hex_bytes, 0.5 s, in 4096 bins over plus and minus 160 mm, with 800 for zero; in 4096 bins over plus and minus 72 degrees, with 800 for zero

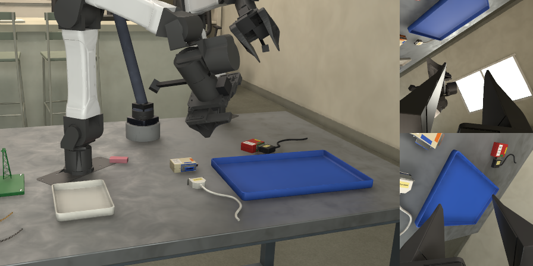R 30 294 1074, 47 76 46, 23 -60 76, 75. L 193 178 1379, 19 53 -83, 81 -56 -18, 59. Camera 434, 1 29 96, 100 -3 0

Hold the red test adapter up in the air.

834B8DC2082285F33700076B9287C0841894A2836A
